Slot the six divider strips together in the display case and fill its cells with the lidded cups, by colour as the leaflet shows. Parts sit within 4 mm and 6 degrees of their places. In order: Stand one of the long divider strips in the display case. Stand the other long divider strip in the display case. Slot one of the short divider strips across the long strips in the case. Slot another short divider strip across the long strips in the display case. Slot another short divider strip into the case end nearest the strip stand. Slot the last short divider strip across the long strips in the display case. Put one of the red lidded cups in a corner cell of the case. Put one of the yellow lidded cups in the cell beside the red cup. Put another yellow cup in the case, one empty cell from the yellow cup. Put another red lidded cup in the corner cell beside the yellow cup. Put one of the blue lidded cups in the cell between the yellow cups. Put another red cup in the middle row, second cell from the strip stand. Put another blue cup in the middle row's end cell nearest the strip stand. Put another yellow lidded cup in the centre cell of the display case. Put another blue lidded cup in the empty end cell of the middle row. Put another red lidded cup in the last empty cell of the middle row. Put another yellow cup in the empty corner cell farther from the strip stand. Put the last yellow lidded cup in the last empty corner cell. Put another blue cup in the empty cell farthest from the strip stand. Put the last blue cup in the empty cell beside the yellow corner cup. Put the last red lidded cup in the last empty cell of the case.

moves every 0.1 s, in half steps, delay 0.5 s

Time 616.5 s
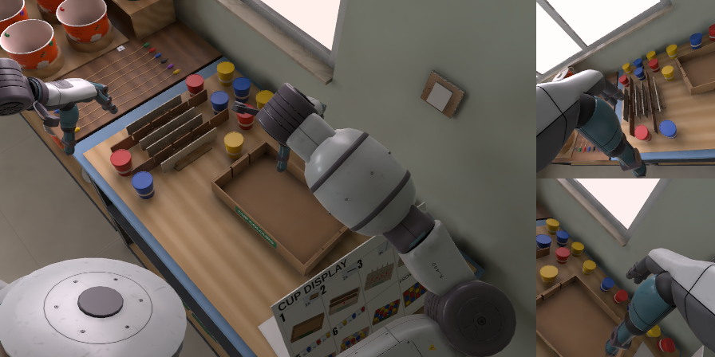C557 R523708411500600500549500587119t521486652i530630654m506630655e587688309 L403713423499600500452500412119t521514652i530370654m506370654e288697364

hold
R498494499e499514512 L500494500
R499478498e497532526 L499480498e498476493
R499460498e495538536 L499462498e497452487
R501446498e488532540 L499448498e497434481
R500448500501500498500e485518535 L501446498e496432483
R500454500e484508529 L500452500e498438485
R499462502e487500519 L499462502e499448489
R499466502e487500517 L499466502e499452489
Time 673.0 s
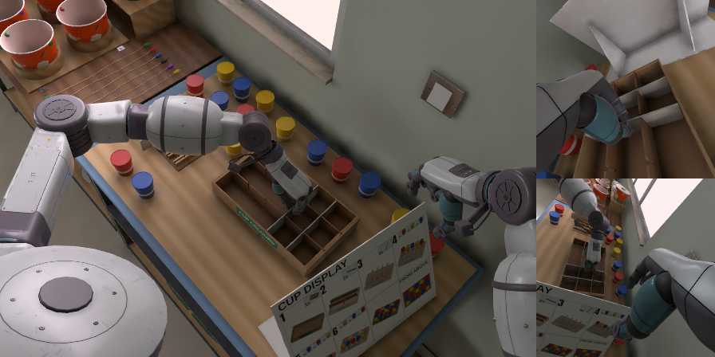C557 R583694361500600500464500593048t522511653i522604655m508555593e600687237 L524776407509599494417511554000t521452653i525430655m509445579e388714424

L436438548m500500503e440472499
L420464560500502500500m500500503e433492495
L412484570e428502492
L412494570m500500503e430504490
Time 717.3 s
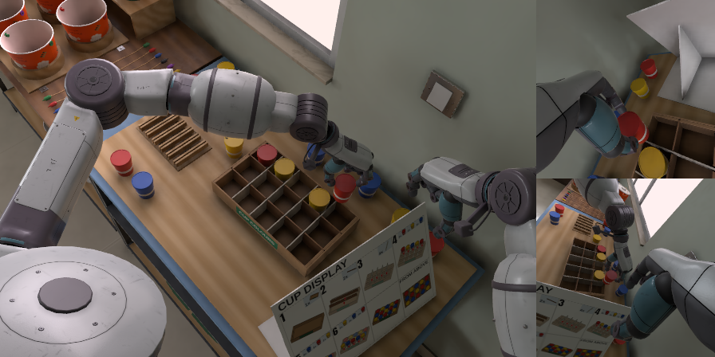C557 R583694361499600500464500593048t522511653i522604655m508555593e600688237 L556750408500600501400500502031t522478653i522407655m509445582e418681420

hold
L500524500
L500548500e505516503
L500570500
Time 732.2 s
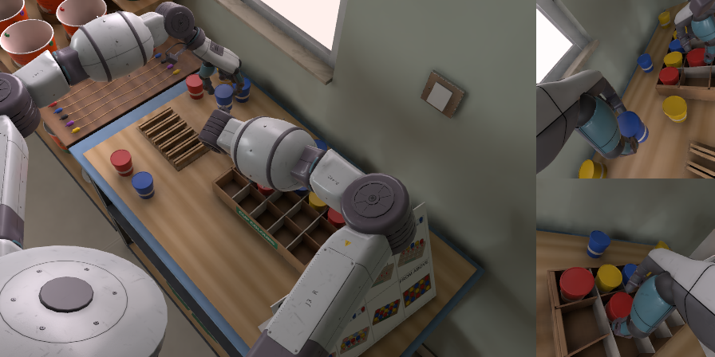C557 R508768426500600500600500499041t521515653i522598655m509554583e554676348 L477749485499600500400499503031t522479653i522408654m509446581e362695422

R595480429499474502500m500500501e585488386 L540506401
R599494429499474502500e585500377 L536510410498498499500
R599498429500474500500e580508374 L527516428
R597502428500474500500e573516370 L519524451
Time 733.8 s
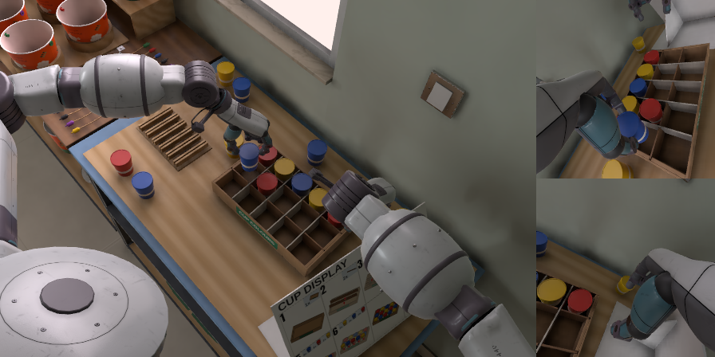C557 R566745384500600500580500560048t521511653i522605655m509554593e599675266 L495753437500600499400500501031t522479653i522408654m509446581e358690420

L502522499
L502542499
L502562499
L502568501e501526502
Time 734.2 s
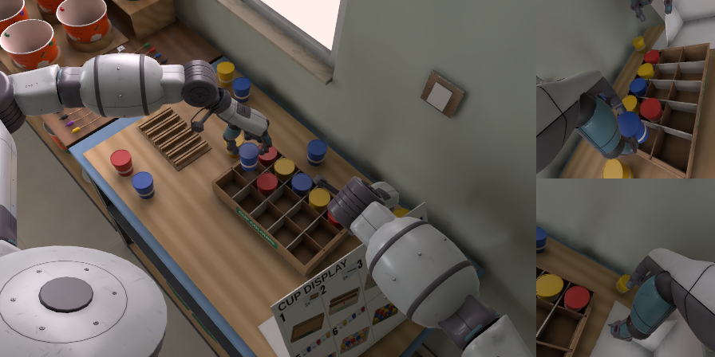C557 R567746383500600500579500561048t521511653i522605655m509554593e599677264 L495753437500600499400500501031t522479653i522408654m509446581e358690420

L500562500e501520502
Re499496502 L500544500e501512502
L500528500
L502512501502500499500
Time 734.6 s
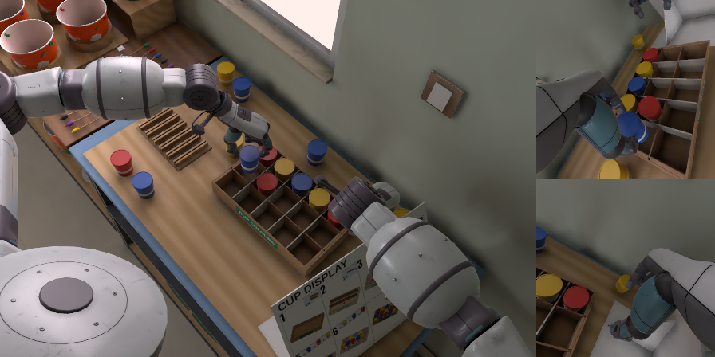C557 R568746382500600500579500561048t521511653i522605655m509554593e599677264 L495757437499600499400499501031t522479653i522408654m509446581e358692421

L499512498
hold
hold
L500498500t500497500i500503500
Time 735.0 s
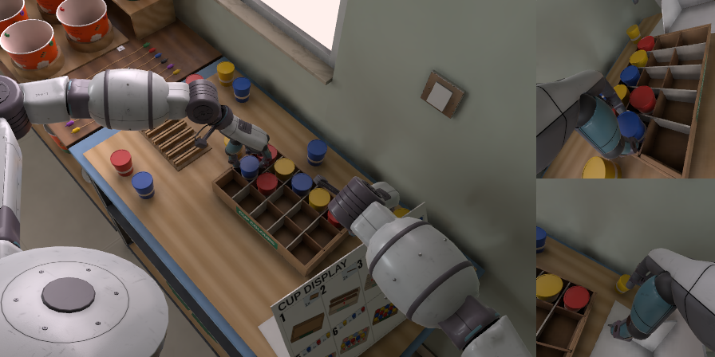C557 R568747383500600499579500561048t521511653i522605655m509554593e599677264 L495769437499600499400499501031t522479653i522408654m509446581e359697421

L500496500t500499500i500500501
Lt500501500i500499500
Lt500501500
Lt500502500i500499499
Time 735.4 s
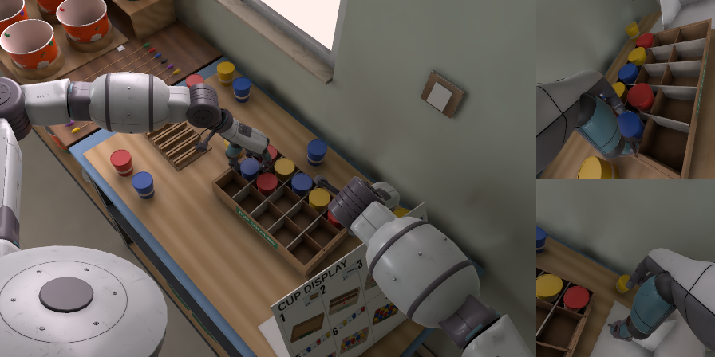C557 R568746383500600500579500561048t521511653i522605655m509554593e599676264 L495771437500600500400500501031t522479653i522408654m509446581e359697421

L500496500
L500478500t500505500i500495500m500500501
L498460506t500508500i500491500m500500506
L487456528i500491500m500500508
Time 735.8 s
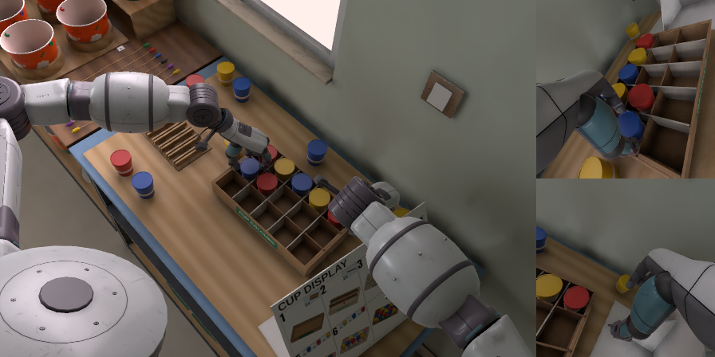C557 R568746383500600500579500561048t521511653i522605655m509554593e599676264 L495771437500600500400500501033t522480653i522406655m509446581e359697421

L471466555500502500500m500500508e486496496
L460482576m500500505e485502496
L458494584500504500500m500500503e486508496
L459502578m500500502e490512497
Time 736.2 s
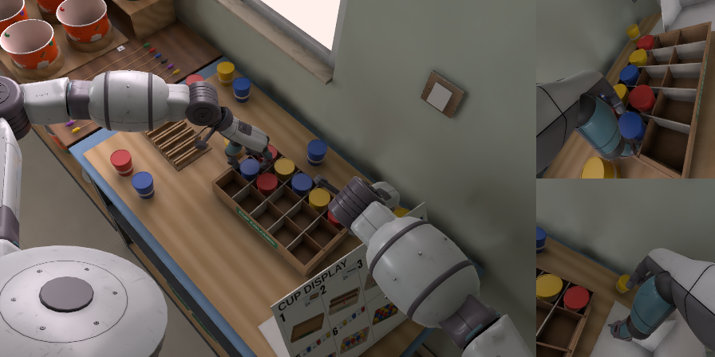C557 R568746383500600500579500561048t521511653i522605655m509554593e599676264 L495768437500600500400500501038t522483653i522403654m509446582e359697421

L464512567500504500500e492514498
L475516547i500500501e496512499
L486520529e498512499
L495516513
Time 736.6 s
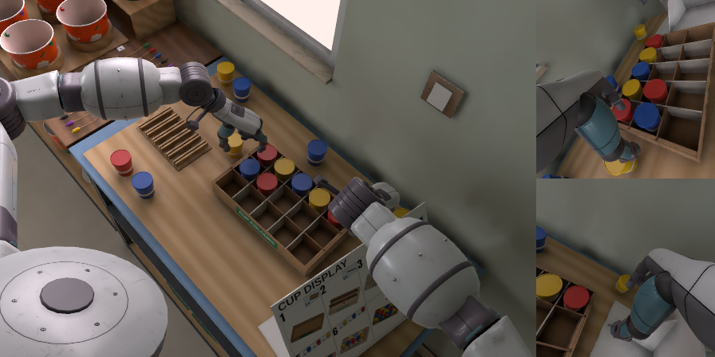C557 R568746383500600500579500561048t521511653i522605655m509554593e599677264 L489762448500600500400500502047t522489653i522396654m509446591e356696420

hold
L500500500
hold
hold
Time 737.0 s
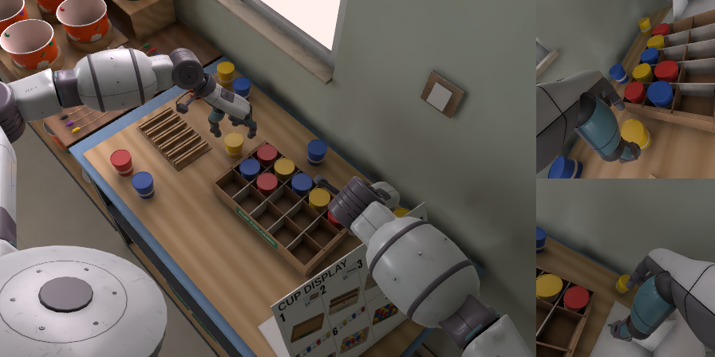C557 R568746383500600500579500561048t521511653i522605655m509554593e599676264 L483764461500600500400500505048t521489653i521395655m509446592e355698420

L500516500t500495501i500502500
L500530500t500494501i500504500
L500534500t500495500
L499522502t500496500i500504500
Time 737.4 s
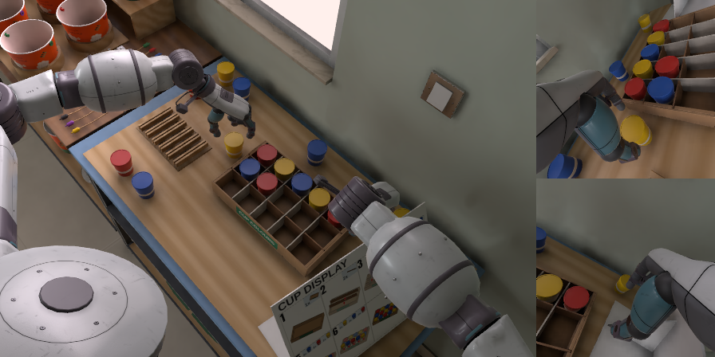C557 R568746383500600500579500561048t521511653i522605655m509554593e599676264 L483766462500600500400500505048t522489653i522395655m509446592e355699420

L500512500t500497500i500505500
Lt500497500
Lt500497500i500505500
Lt500496500i500505500
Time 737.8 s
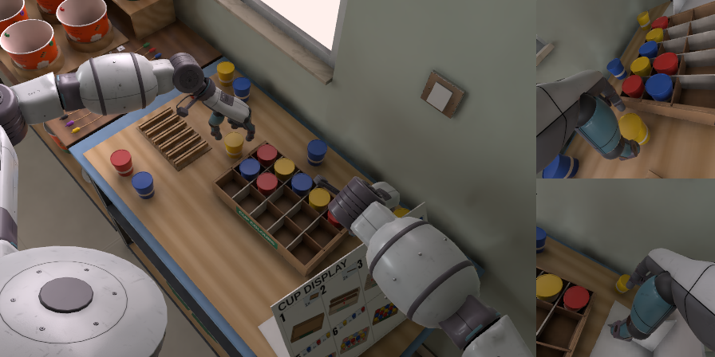C557 R568746383500600500579500561048t521511653i522605655m509554593e599676264 L483770461500600500400500505041t522484654i522398655m509446593e355701420

Lt500496500i501506500
Lt500498499i500503499
Lt500495499i500506499m500500497
L500486500i500505499m500501496
L501464498t501493499i501506499m500500496
